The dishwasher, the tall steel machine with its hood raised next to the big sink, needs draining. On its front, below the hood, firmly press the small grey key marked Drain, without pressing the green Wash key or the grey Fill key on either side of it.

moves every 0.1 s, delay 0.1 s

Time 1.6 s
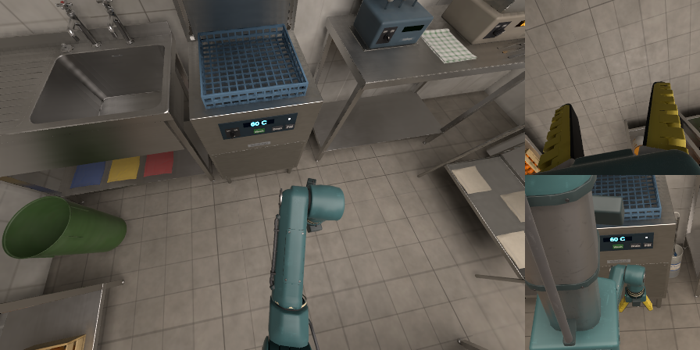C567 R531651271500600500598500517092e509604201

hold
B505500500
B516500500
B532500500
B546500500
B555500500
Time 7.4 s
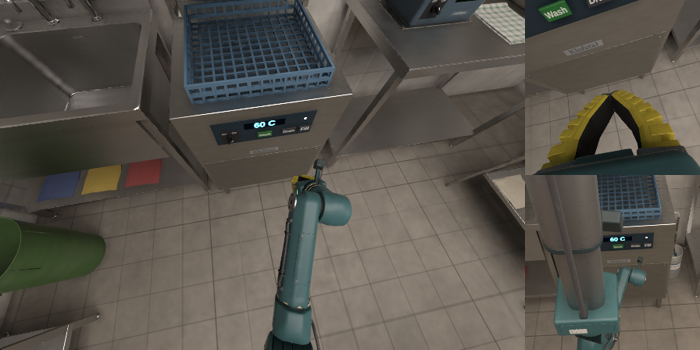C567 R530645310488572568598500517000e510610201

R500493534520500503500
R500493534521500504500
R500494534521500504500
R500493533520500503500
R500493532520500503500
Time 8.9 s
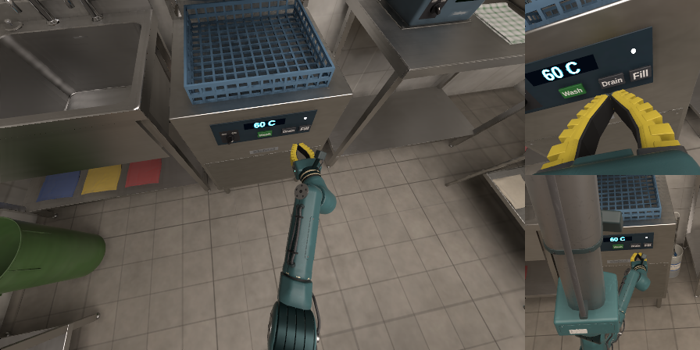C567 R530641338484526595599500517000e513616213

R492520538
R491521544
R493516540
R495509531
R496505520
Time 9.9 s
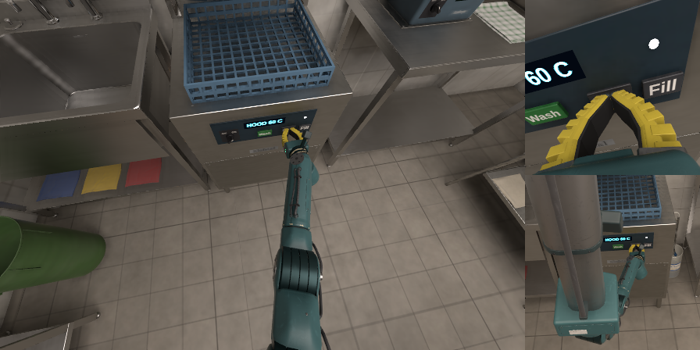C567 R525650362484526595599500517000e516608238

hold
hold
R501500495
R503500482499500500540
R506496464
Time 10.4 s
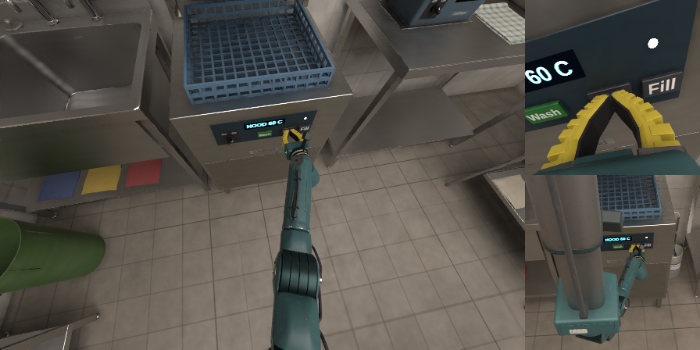C567 R526650358484526595599500517000e515610233

R509493451500500500540
R510489447500500500540
R509487449501500500540
R508487458501500501540
R506491468501500501540
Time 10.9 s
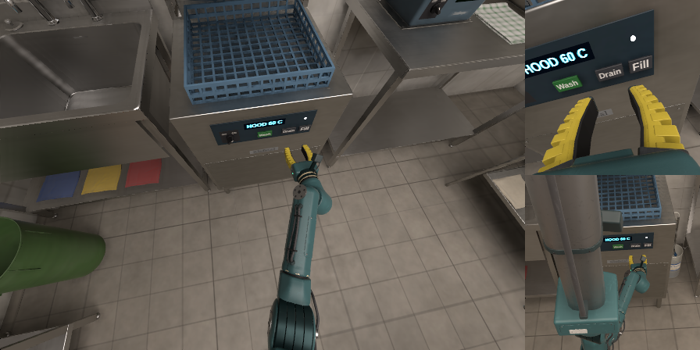C567 R530645333484527595599500517061e512619208

R504494484501500500530
R501498495
R500499500
hold
hold
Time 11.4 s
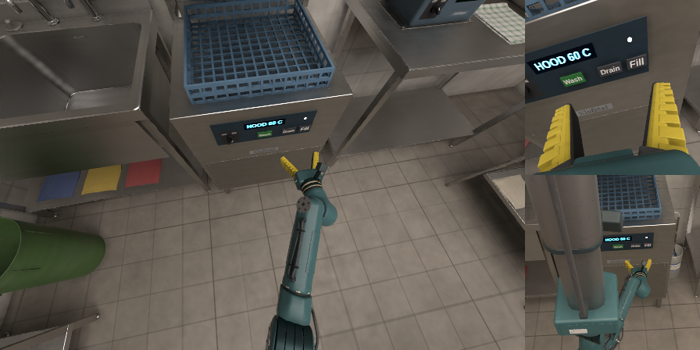C567 R531643329484526595599500517091e512619204

hold
hold
R500500499
hold
hold
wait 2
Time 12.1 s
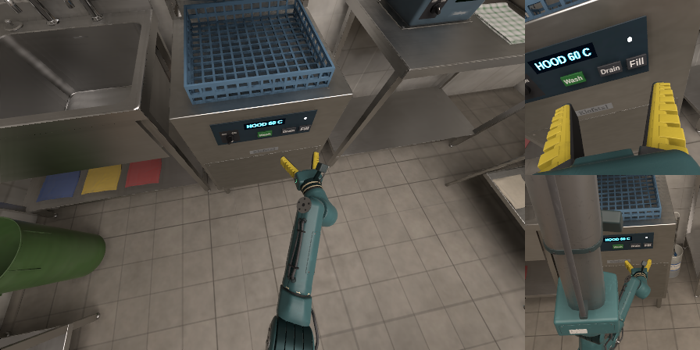C567 R531643328484526595599500517091e512619203

hold
hold
hold
hold
hold
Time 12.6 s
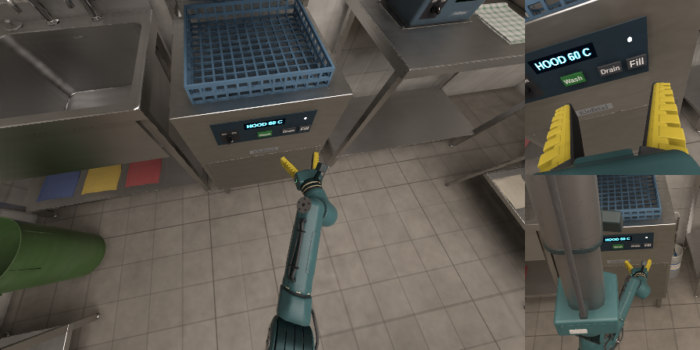C567 R531643328484526595599500517091e512619203

done
